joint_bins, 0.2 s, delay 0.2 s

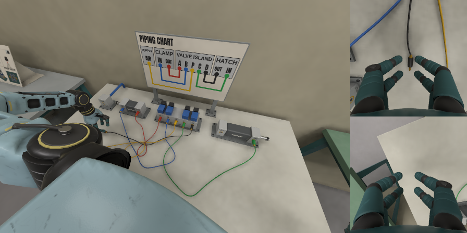R joints 75 102 -84 125 88 -81 -67, 330 -417 156, 0 0 -100, -1 100 0, 23, tips 19 -20 131, 19 20 131, -19 20 131, -19 -20 131. L joints 63 120 -103 104 96 -53 -1, 183 597 55, 0 0 -100, -94 -33 0, 24, tips 19 20 131, 19 -20 131, -19 -20 131, -19 20 131. Torso joints 774. Base. Head 34 52. Camera 113 43 618, 51 35 -78, 56 -83 0

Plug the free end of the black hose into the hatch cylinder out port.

128 128 128 128 128 128 128 53 128 128 128 128 128 128 128 128 128 128 128 128 126 123 122 128 125 136 143 55 128 128 128 128 128 128 128 128 128 128 128 128 128 128 128 128 128 128
